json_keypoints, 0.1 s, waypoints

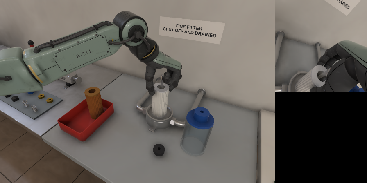R 458 -392 160, 1 0 -100, 70 -72 0, 53, tips 19 19 149, 31 91 150, 8 91 150, -13 51 67. Camera -37 -446 504, 78 22 -59, 26 -97 -2
{"arm": {"points": [457.4, -392.3, 280.0, 432.8, -366.2, 159.9, 483.4, -418.2, 160.1], "thumb": [19.4, 19.0, 148.7], "index": [31.0, 90.8, 150.0], "middle": [8.4, 90.5, 149.6], "ring": [-13.4, 51.3, 67.5]}}

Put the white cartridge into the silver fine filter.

{"arm": {"points": [456.9, -392.9, 324.9, 429.2, -363.5, 204.7, 486.3, -422.3, 205.1], "thumb": [19.4, 15.6, 148.7], "index": [31.0, 95.6, 149.9], "middle": [8.4, 95.3, 149.5], "ring": [-13.4, 48.5, 75.9]}}
